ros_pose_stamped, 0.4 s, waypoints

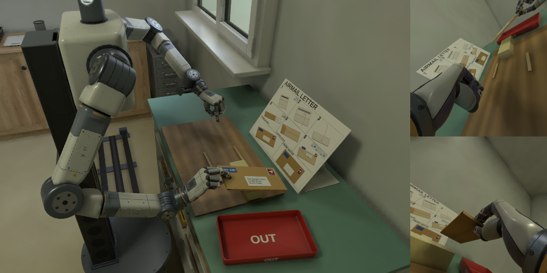R 371 -339 143, 98 -8 -17, 16 -1 99, 1, tips 15 38 123, 23 55 126, 6 54 125, -10 42 56, -22 42 51. L 494 61 100, 21 -37 -90, -45 79 -43, 0, tips 22 -44 80, 17 -47 124, 6 -44 75, -10 -41 66, -22 -39 59. Base. Camera 58 -1005 854, 27 76 -60, 95 -32 2
right_pose: {position: {x: 0.3713, y: -0.3387, z: 0.1432}, orientation: {x: 0.561, y: 0.517, z: 0.436, w: 0.477}}
right_gripper: {position: 0.0011}
right_thumb: {thumb_x: 0.0152, thumb_y: 0.0384, thumb_z: 0.1234}
right_index: {index_x: 0.0232, index_y: 0.0547, index_z: 0.1255}
right_middle: {middle_x: 0.0063, middle_y: 0.0544, middle_z: 0.1255}
right_ring: {ring_x: -0.0097, ring_y: 0.0422, ring_z: 0.0560}
right_little: {little_x: -0.0221, little_y: 0.0422, little_z: 0.0507}
left_pose: {position: {x: 0.4939, y: 0.0608, z: 0.0997}, orientation: {x: -0.251, y: 0.943, z: -0.211, w: 0.057}}
left_gripper: {position: 0.0000}
left_thumb: {thumb_x: 0.0215, thumb_y: -0.0441, thumb_z: 0.0802}
left_index: {index_x: 0.0173, index_y: -0.0469, index_z: 0.1242}
left_middle: {middle_x: 0.0059, middle_y: -0.0436, middle_z: 0.0747}
left_ring: {ring_x: -0.0099, ring_y: -0.0405, ring_z: 0.0663}
left_little: {little_x: -0.0222, little_y: -0.0387, little_z: 0.0593}
base: {forward: 0.0000, left: 0.0000, turn_left: 0.000}

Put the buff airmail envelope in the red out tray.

right_pose: {position: {x: 0.3670, y: -0.4231, z: 0.1276}, orientation: {x: 0.588, y: 0.496, z: 0.406, w: 0.494}}
right_gripper: {position: 0.0000}
right_thumb: {thumb_x: 0.0200, thumb_y: 0.0733, thumb_z: 0.1045}
right_index: {index_x: 0.0190, index_y: 0.0334, index_z: 0.1153}
right_middle: {middle_x: 0.0045, middle_y: 0.0347, middle_z: 0.1128}
right_ring: {ring_x: -0.0102, ring_y: 0.0428, ring_z: 0.0559}
right_little: {little_x: -0.0216, little_y: 0.0413, little_z: 0.0511}
left_pose: {position: {x: 0.4941, y: 0.0608, z: 0.0997}, orientation: {x: -0.251, y: 0.943, z: -0.211, w: 0.057}}
left_thumb: {thumb_x: 0.0217, thumb_y: -0.0441, thumb_z: 0.0802}
left_index: {index_x: 0.0170, index_y: -0.0481, index_z: 0.1249}
left_middle: {middle_x: 0.0066, middle_y: -0.0439, middle_z: 0.0751}
left_ring: {ring_x: -0.0099, ring_y: -0.0406, ring_z: 0.0663}
left_little: {little_x: -0.0222, little_y: -0.0387, little_z: 0.0592}
base: {forward: 0.0000, left: -0.0001, turn_left: 0.000}
